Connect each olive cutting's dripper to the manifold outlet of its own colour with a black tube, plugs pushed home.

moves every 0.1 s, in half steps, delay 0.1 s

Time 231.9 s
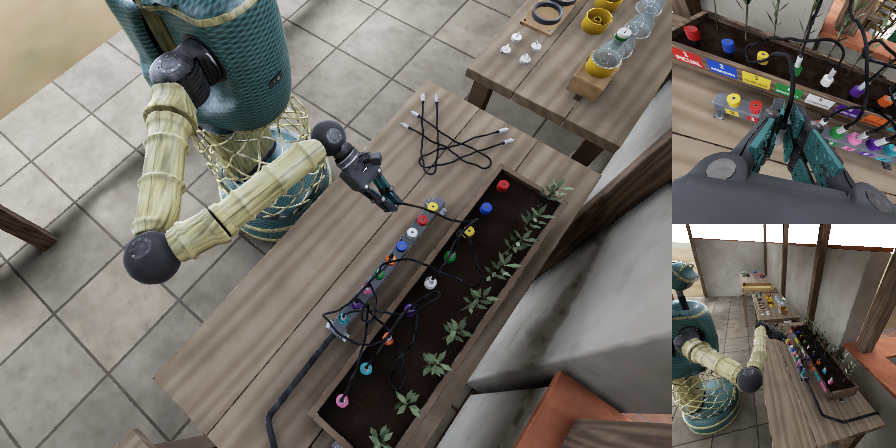C566 R517736367568549446438501422011e384706322

R533498489466504458500
R540508482470500466500
R547522475479500478500
R545532475489500487500
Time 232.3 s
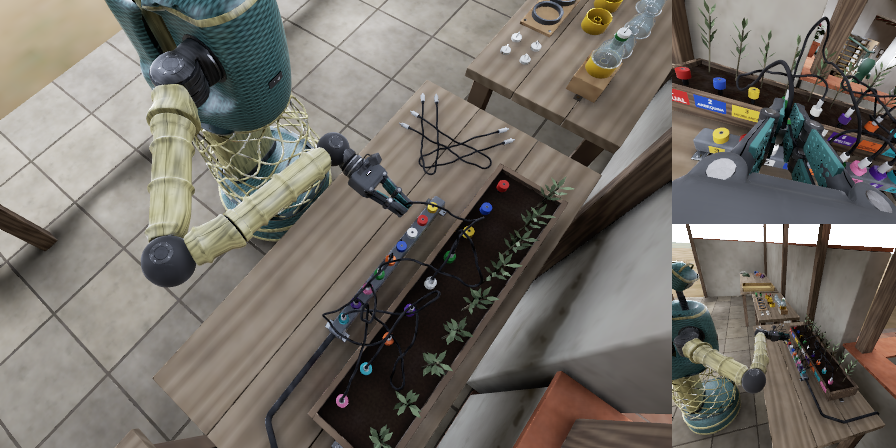C566 R525737363576520438436501423011e390714322

R534534477
R520528482
R513518489
R508510496
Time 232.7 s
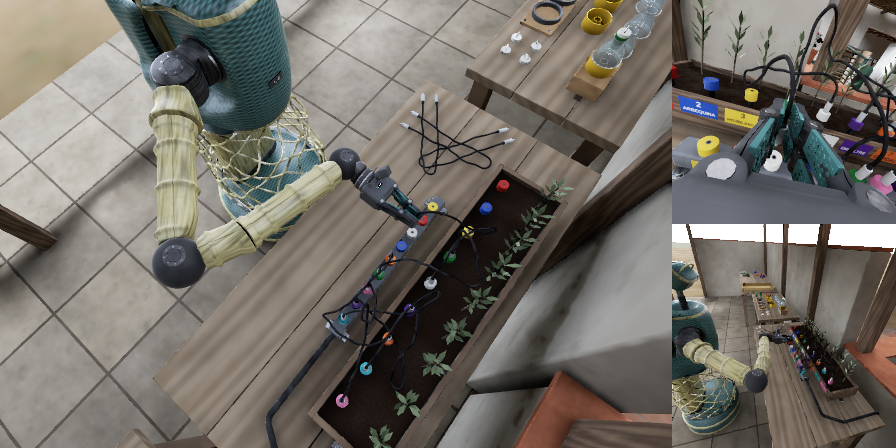C566 R531743359576517437436501423011e392717323

R504506498
hold
hold
hold
R498504499
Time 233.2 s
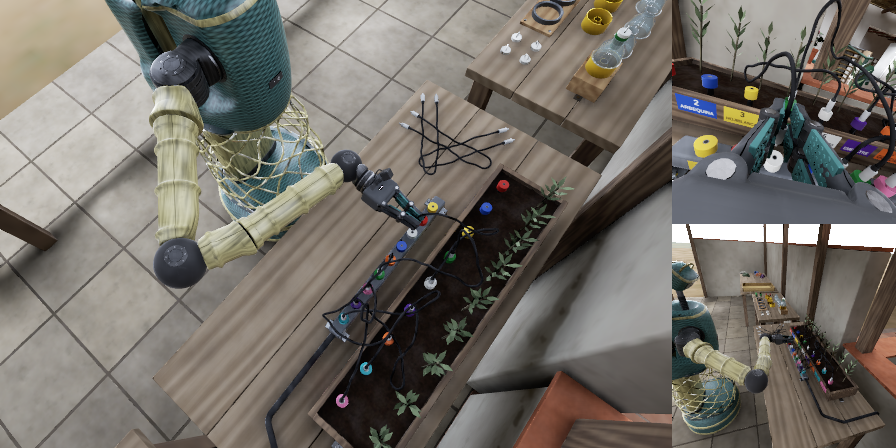C566 R531744359576517437436501423011e392717323

R498510496
R498518496
R498522496
R498522499
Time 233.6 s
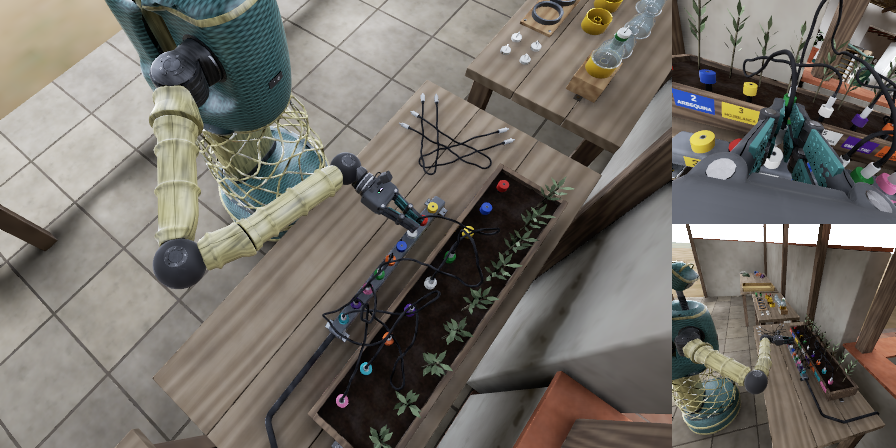C566 R531747358576517437436501423011e391719323

R500518500e497518500
R500516500e500518503
R500514500e502506501
R500512503e504502501
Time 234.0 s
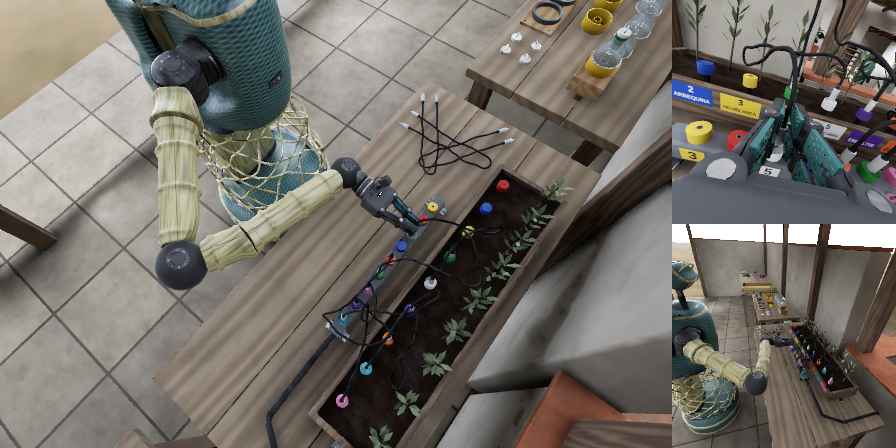C566 R530751357576517437436501423011e391721323

R502518501500500503500e500508500
R500518500e503506502
R501520498e500504500
hold
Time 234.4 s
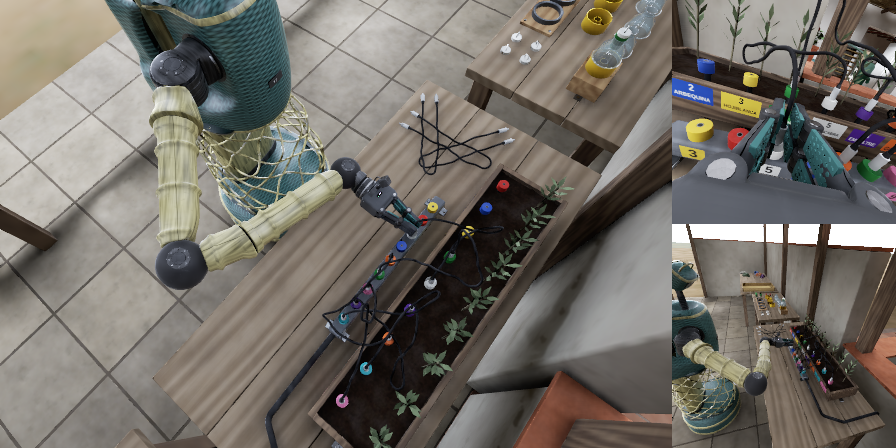C566 R530751358576516437436500423011e391722323

hold
R504528498505500506500
R504538498507500507500
R504544498507500510500
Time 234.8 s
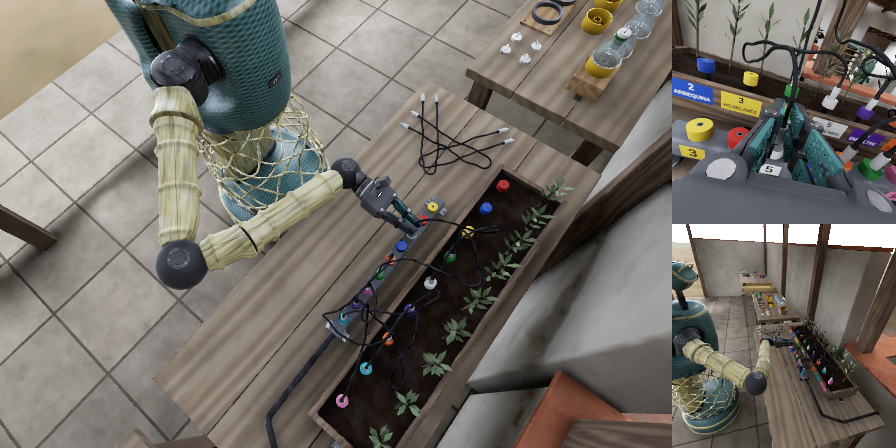C566 R530752358576517437436501423011e392722323

R504548498507500510500
hold
hold
R501524498504500505500
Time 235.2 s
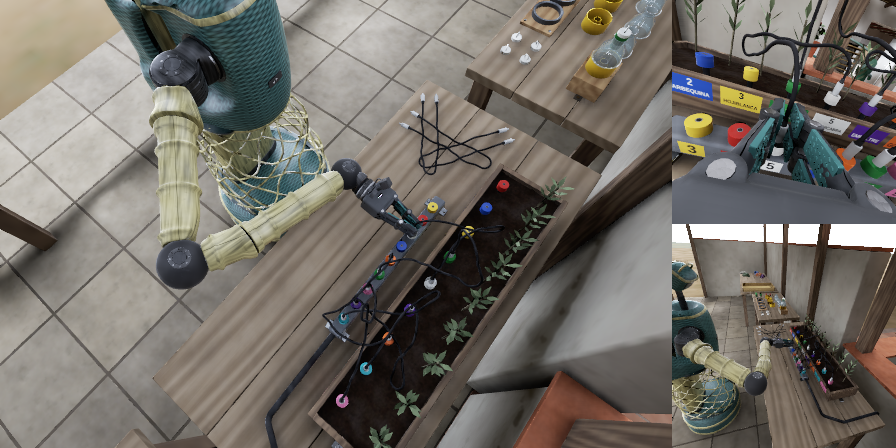C566 R531754357576519437436500423011e392722323

R500514500502500501500
R499504502498500499500
R499496502498500499500
R500494503498500499500
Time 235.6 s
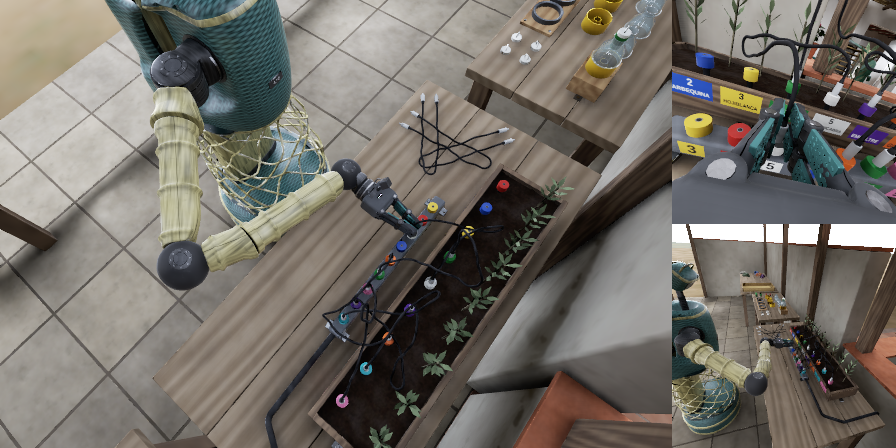C566 R531754357576518437436500423011e392722323

hold
hold
R499494502498500499515
hold
hold
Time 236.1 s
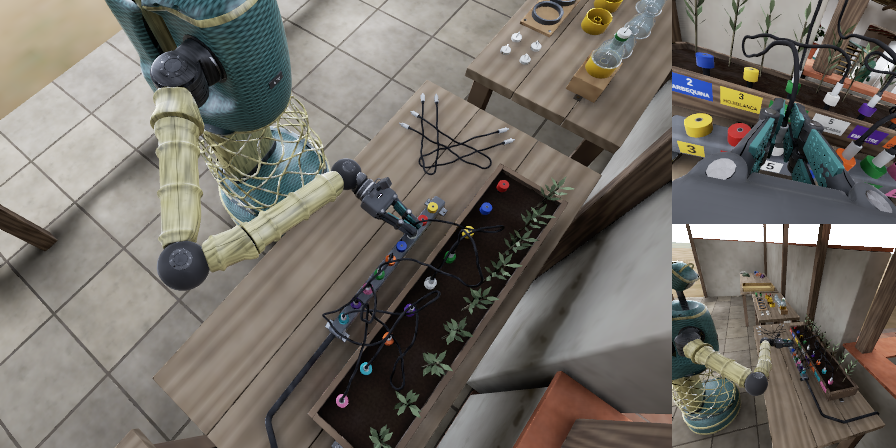C566 R530753357576517437436500423021e392722323

hold
R498502503
R490500510
R478500521
